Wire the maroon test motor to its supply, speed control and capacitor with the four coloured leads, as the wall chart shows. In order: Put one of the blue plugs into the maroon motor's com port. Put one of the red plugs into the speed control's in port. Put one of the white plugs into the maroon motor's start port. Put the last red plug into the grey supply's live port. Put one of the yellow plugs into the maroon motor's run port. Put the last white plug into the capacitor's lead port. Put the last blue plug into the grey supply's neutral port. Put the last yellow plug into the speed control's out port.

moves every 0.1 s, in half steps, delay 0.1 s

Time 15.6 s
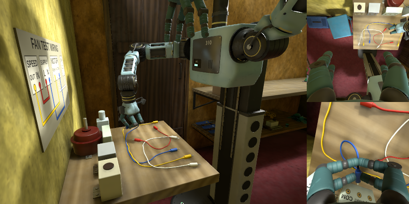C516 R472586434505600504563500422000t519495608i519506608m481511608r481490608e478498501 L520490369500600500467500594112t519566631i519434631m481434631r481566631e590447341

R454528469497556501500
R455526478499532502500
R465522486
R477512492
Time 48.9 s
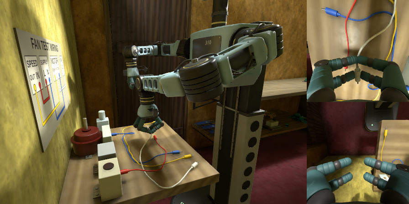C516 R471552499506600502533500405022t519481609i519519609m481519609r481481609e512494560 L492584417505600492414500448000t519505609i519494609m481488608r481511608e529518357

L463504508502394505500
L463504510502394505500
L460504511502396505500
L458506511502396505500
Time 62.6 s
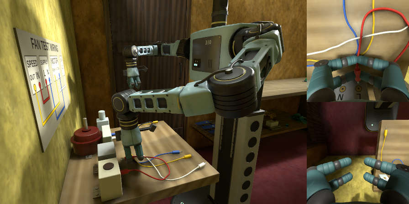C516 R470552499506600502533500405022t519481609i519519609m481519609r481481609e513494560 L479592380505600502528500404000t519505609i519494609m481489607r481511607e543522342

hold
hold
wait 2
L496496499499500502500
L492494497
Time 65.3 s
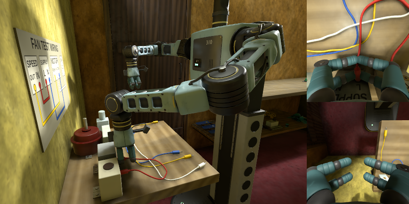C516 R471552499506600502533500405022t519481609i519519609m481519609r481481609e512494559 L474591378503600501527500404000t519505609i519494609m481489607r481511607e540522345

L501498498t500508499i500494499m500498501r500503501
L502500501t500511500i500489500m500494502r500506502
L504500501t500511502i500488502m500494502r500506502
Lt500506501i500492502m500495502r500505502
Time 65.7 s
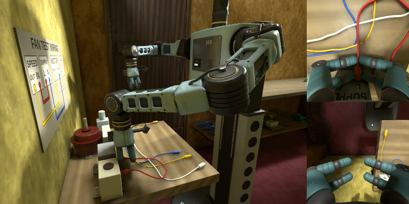C516 R471552499506600502533500405022t519481609i519519609m481519609r481481609e512494560 L474591378503600501527500404006t519512608i519490608m481486608r481514608e540522344

L512500502501498498500i500497501m500498501
L518500504501496498500r500501500
L523500508501494498500r500499500
L525502509501494498500t500499500m500501500
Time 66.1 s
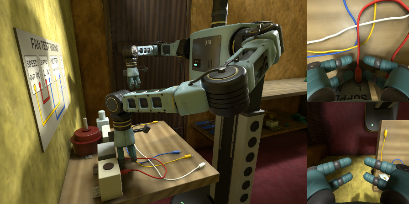C516 R471552499506600502533500405022t519481609i519519609m481519609r481481609e513494560 L475592379503600501529500404019t519518609i519482609m481482609r481518609e541522344

L525502509501494498500
L523502506501494498500
L518502504
L510500501
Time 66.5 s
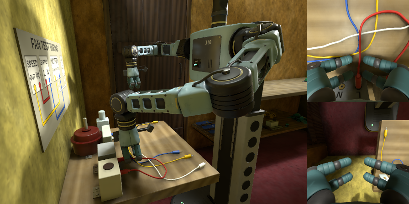C516 R471552499506600502533500405022t519481609i519519609m481519609r481481609e512494560 L479592380504600501532500405018t519517609i519482609m481483609r481517609e543523342

hold
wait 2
Lt500495500i500505500m500505500r500495500
hold
Lt500495500i500505500m500505500r500495500
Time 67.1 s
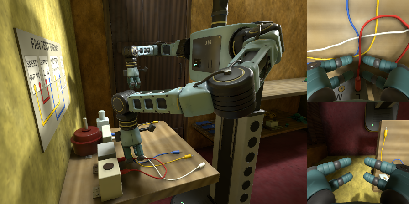C516 R471552499506600502533500405022t519481609i519519609m481519609r481481609e512494560 L480592380505600502532500405014t519514609i519485609m481485609r481515609e543523342

Lt500495500i500505500m500505500r500495500
Lt500495500i500505500m500505500r500495500
Lt500495500i500505500m500505500r500495500
Lt500495500i500505500m500505500r500495500
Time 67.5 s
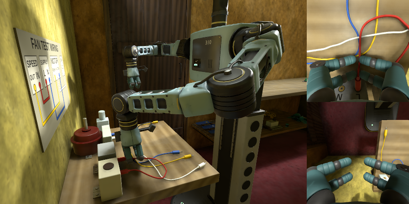C516 R471552499506600502533500405022t519481609i519519609m481519609r481481609e512494560 L480592380505600502532500405002t519508609i519490609m481491609r481510609e543523342

Lt500495500i500505499m500500499r500500499
Lt500495500i500505500m500500499
Lt500495500i500506499
hold
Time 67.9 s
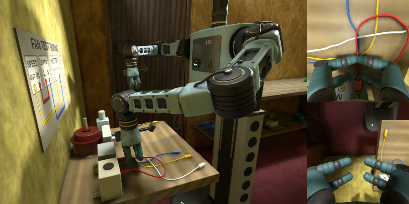C516 R471552499506600502533500405022t519481609i519519609m481519609r481481609e512494560 L480592380505600502532500405000t519504611i519492611m481491610r481510610e543523342

Lt500498498i500503497m500502499r500498499
Lt500493493i500511491m500509494r500491494
Lt500490491i500515487m500513491r500487491
Lt500492493i500513490m500510493r500490493
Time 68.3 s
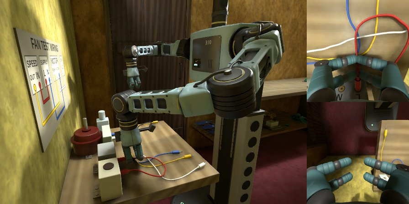C516 R471552499506600502533500405022t519481609i519519609m481519609r481481609e512494560 L480592380505600502532500405000t519503610i519493611m481492609r481509609e543523342

hold
Li500513489m500510492r500490492
Lt500492493m500511492r500489492
Li500514489
Li500514488m500511491r500488491
Lt500491493m500512491
L501500498t500491492i500515487m500512490r500488490
L497500497r500487490
L493498495t500490492m500513490
L491498495t500490491i500516486m500514489r500486489
L489498494t500489490i500518484m500515487r500484487
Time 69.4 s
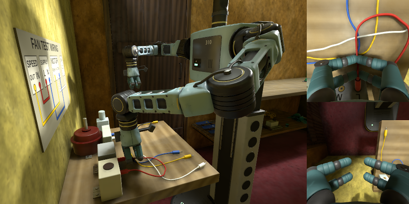C516 R471552499506600502533500405022t519481609i519519609m481519609r481481609e512494560 L479592380505600501532500405000t519503610i519493611m481492609r481509609e542523343

L486498493t500488488i500519481m500517485r500483485
L484498492t500487487i500521479m500518483r500482483
L483498494
hold
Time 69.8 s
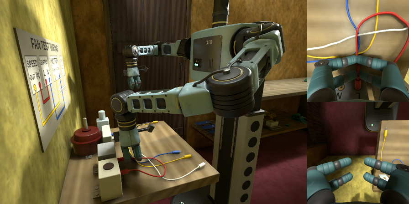C516 R471552499506600502533500405022t519481609i519519609m481519609r481481609e512494559 L478592380505600501532500405000t519503610i519493611m481492609r481509609e542523343

hold
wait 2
L493498495
L497498497
L501498498
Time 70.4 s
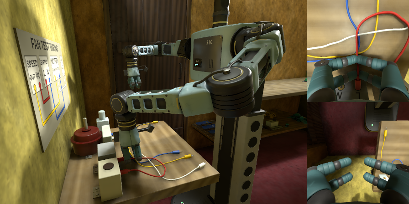C516 R471552499506600502533500405022t519481609i519519609m481519609r481481609e512494559 L478592380504600501532500405000t519503610i519493611m481492609r481509609e542523343

L502498501
L502498501
hold
hold
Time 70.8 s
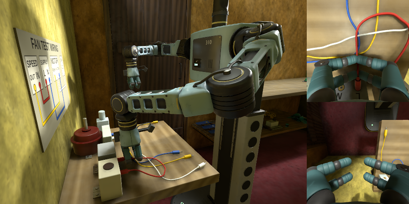C516 R470552499506600502533500405022t519481609i519519609m481519609r481481609e512494560 L479592380504600501532500405000t519503610i519493611m481493609r481508609e542523343

hold
Lt500489489i500518482m500516485r500484485
Lt500499495i500507491m500506493r500493493
Lt500510498i500493497m500493499r500506499
Lt500514500i500488499m500489501r500510501
Li500488501m500488501r500511501
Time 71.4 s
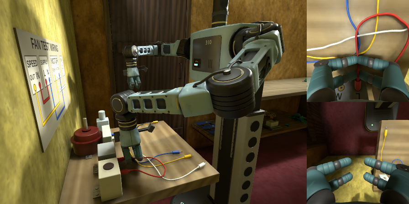C516 R471552499506600502533500405022t519481609i519519609m481519609r481481609e512494560 L479592380505600502533500405002t519509608i519491608m481490608r481511608e542523343

Lt500508501m500492501
Lt500503500m500497500r500503500
hold
hold
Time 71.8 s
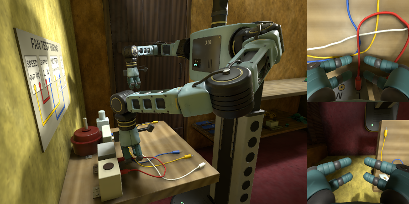C516 R471552499506600502533500405022t519481609i519519609m481519609r481481609e513494560 L479592380505600502532500405022t519519609i519481609m481481609r481520609e542523343

hold
L504492499
L508478501
L518458502
L532436505e514472473
R505500498500492500500 L551424493
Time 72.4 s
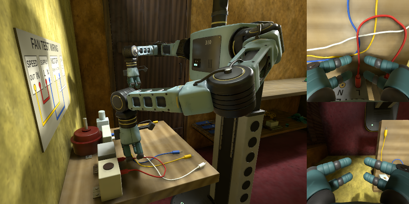C516 R471552499506600502533500405022t519481609i519519609m481519609r481481609e513494560 L480588380505600502532500405022t519519609i519481609m481481609r481520609e544521340

R510506497500476500500 L571422468
R515514495500450500500 L587426439501500498500
R522524491500420500500 L594430420
R526530486500398500500 L597434411501500496500
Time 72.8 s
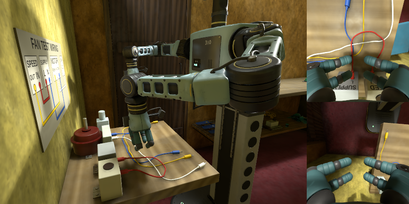C516 R472554499506600503548500412022t519481609i519519609m481519609r481481609e512494560 L491575375504600502532500405022t519519609i519481609m481481609r481520609e555514330

R527534484502386501500 L598434409
R526534481500382500500 L598436409
R524536481500380500500e488498492 L598436409501500496500
R522536478500380500500e487496489 L594436412
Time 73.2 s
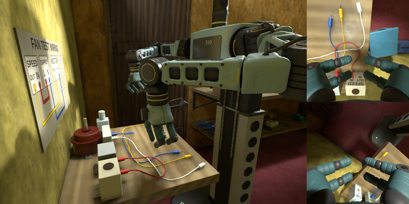C516 R476560496503600507592500460022t519481609i519519609m481519609r481481609e511495559 L507564360504600502532501405022t519519609i519481609m481481609r481520609e575507322

R522536474500380500500e482496485 L591438415
R521536469499380502500e479500486 L578448428
R523536466499380502500e479498482 L557462446
R523536464499380502500 L535476466
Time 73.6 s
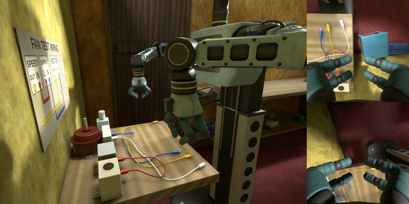C516 R479566492498600507596500529022t519481609i519519609m481519609r481481609e508494557 L522555346505600503532501405022t519519609i519481609m481481609r481520609e593499320

R524536462500382500500
R525536458500382500500 L508494494
R529536455500382500500e468500472
R536538453500380500500e465506473
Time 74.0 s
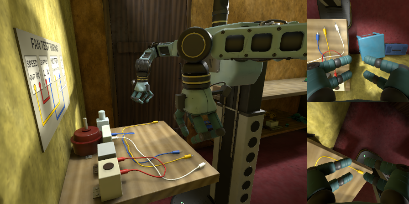C516 R482572486494600505562499579022t519481609i519519609m481519609r481481609e504494554 L524553343506600503532501405022t519519609i519481609m481481609r481520609e595498321

R540540453499380502500e464510468 L502500501
R544550452498390499500e463516461
R549564451498406499500
R546568459498432499500
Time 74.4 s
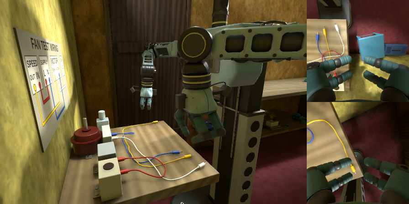C516 R489580476492600500490499600022t519481609i519519609m481519609r481481609e495497546 L525553343506600503532501405022t519519609i519481609m481481609r481520609e595499321

R538558471498460499500e474536465
R523540483e489534483
R513520494
hold
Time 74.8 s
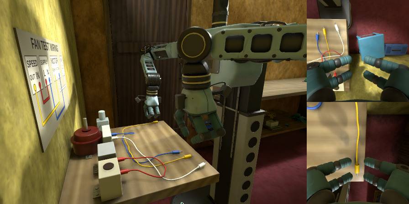C516 R495589471493600498466500594022t519481609i519519609m481519609r481481609e492502541 L525553343506600503532501405022t519519609i519481609m481481609r481520609e595498321

hold
hold
hold
hold
L501498503
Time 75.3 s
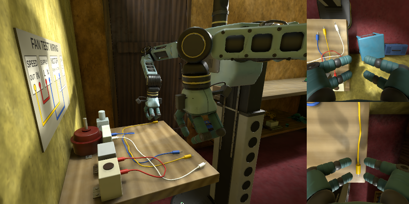C516 R495590471493600498467500594022t519481609i519519609m481519609r481481609e492502541 L525553343506600503532501405022t519519609i519481609m481481609r481520609e595498321

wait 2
R503510503 L501498503
R504522506
R504532506
R504536506
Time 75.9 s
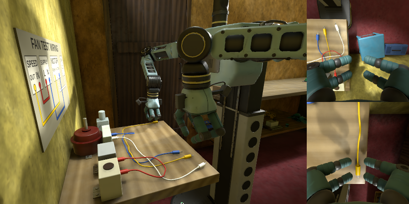C516 R495593471493600498467500594022t519481609i519519609m481519609r481481609e492503541 L525553343506600503532501405022t519519609i519481609m481481609r481520609e595498321

R503532503
R501526503
R502516501
hold
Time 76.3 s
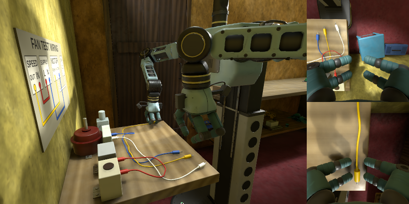C516 R495598472493600498467500594022t519481609i519519609m481519609r481481609e491505539 L525553343506600503532501405022t519519609i519481609m481481609r481520609e595498321

hold
Rm500500501
Rr500499501
hold
Rt500505500i500495500m500496501r500504501
hold
Rt500505500i500495500m500496501r500504501
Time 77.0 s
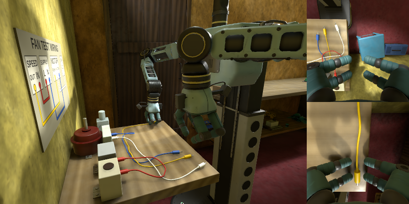C516 R496598472493600498467500594018t519483609i519517609m481517608r481483608e491506539 L525553343506600503532501405022t519519609i519481609m481481609r481520609e595498321

Rt500505500i500495500m500496501r500504501
Rt500505500i500495500m500496501r500504501
Rt500505500i500495500m500496501r500504501
Rt500505500i500495500m500501500r500499500
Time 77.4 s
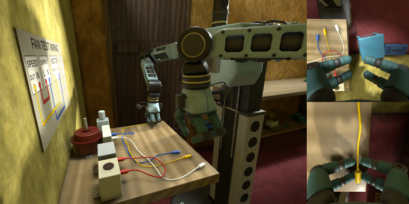C516 R496598472494600498467500594006t519490609i519511609m481513609r481487609e491506539 L525553343506600503532501405022t519519609i519481609m481481609r481520609e595498321

Rt500505500i500495500m500501500
Rt500504500i500495500r500499500
R501502503t500502498i500496497m500494498r500506498
Rt500506494i500489491m500487493r500513493
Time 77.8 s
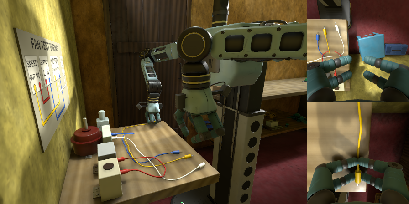C516 R496598472493600498467500594000t519494610i519507610m481513608r481487608e491506539 L525553343506600503532501405022t519519609i519481609m481481609r481520609e595498321

Rt500511490i500483484m500481486r500519486
Rt500511490i500483483m500481485r500519485
hold
hold
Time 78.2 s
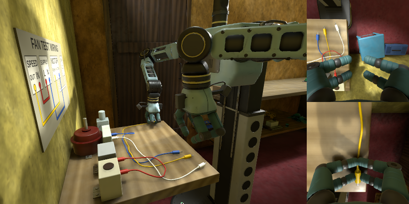C516 R496598472493600498467500594000t519495608i519506609m481511608r481489608e491506539 L525553343506600503532501405022t519519609i519481609m481481609r481520609e595498321

R498488499499506502500
R496474494499510502500
R491454488500518500500
R489438483500528500500r500519484
R484430473500546500500e487478483
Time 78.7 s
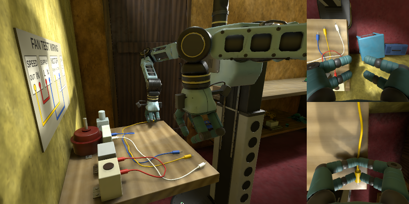C516 R495594471493600498472500596000t519495608i519506609m481511608r481489608e491505540 L524553343506600503532501405022t519519609i519481609m481481609r481520609e595498321

R479434463500564500500e478476473
R474452453500582500500
R473472450500596500500
R476490447498602499500
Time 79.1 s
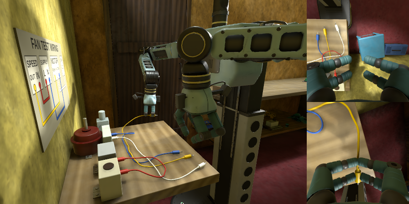C516 R491583464493600501511500599000t519495608i519506609m481511608r481489609e487501534 L525552343506600503532501405022t519519609i519481609m481481609r481520609e595498321

R479498446498606499500
R481502445498606499500
R483504445498606499500e479518440
R486504442498604499500
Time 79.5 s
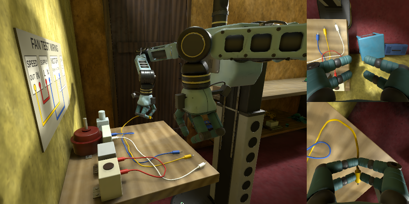C516 R487582456495600504560500580000t519495608i519506609m481511608r481489609e484504526 L525553343506600503532500405022t519519609i519481609m481481609r481520609e595498321

R487504440497604501500
R490504437497604501500
R491504435497606501500
R490504433498606499500
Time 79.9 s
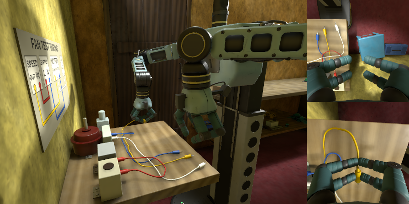C516 R484583444498600506597500523000t519495608i519506609m481511608r481489609e481509514 L525553343506600503532501405022t519519609i519481609m481481609r481520609e595498321

R490504431498606499500
R489504428498606499500e497518435
R488504426497606501500
R487504423497604501500
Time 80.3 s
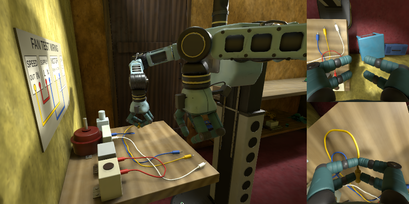C516 R483584432502600506593500462000t519495608i519506609m481511608r481489609e480512502 L525553343506600503532501405022t519519609i519481609m481481609r481520609e595498321

R483504422497602501500
R472510422497596501500
R461516425499586502500
R454524439499564502500
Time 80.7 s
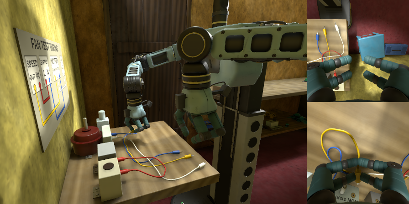C516 R479586419505600504556500417000t519495608i519506609m481511608r481489609e482516490 L525553343506600503532501405022t519519609i519481609m481481609r481520609e595498321

R450526455499542502500
R454526473
R463520485497508503500m500482484
R477512494
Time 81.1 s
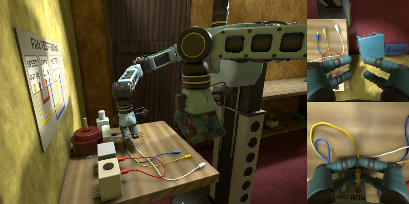C516 R471590411506600503534501406000t519495608i519506609m481511608r481489609e484518482 L525553343506600503532501405022t519519609i519481609m481481609r481520609e595498321

hold
hold
hold
hold
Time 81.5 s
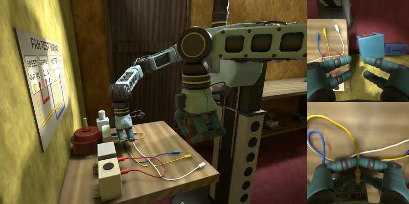C516 R469591410504600502534500406000t519495608i519506609m481511608r481489609e485518481 L525553343506600503532501405022t519519609i519481609m481481609r481520609e595498321

R496498501499500504500
R492498499498502506500
R488498498498502506500
R488498498498502506500
R488498498
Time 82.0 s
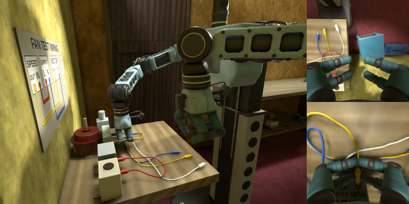C516 R467591409502600501533500406000t519495608i519506609m481511608r481489609e485518481 L525553343506600503532501405022t519519609i519481609m481481609r481520609e595498321

R488498498
hold
hold
hold
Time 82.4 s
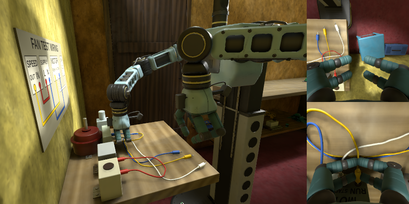C516 R466591409501600501533500406000t519495608i519506609m481511608r481489609e485518480 L525553343506600503532501405022t519519609i519481609m481481609r481520609e595498321

hold
R496498501
R494498500
R492498499
R490498499
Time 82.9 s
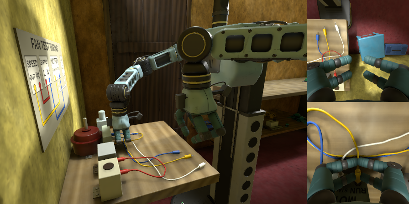C516 R465591409501600501533500406000t519495608i519506609m481511608r481489609e485518480 L525553343506600503532501405022t519519609i519481609m481481609r481520609e595498321

R488498498
R488498498
R486498497
R484498497
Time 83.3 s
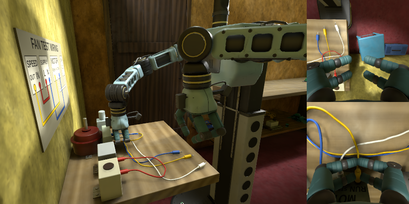C516 R464591408501600501533500406000t519495608i519506609m481511608r481489609e485518479 L525552343506600503532501405022t519519609i519481609m481481609r481520609e595498321

R482500496
R482500496
hold
R490498499
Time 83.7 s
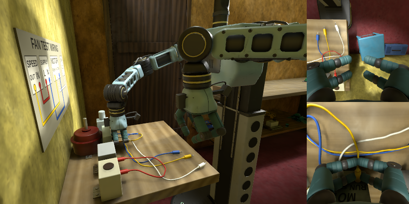C516 R463591408501600500533500406000t519495608i519506609m481511608r481489609e486518478 L525552343506600503532501405022t519519609i519481609m481481609r481520609e595498321

hold
hold
R496498501
R503498503
hold
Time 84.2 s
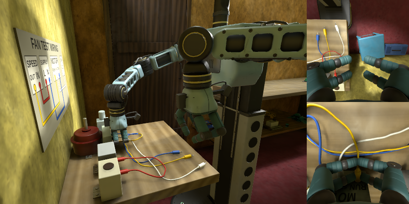C516 R463591408500600500533500406000t519495608i519506609m481511608r481489609e485518478 L525552343506600503532501405022t519519609i519481609m481481609r481520609e595498321

R503498503
hold
hold
hold
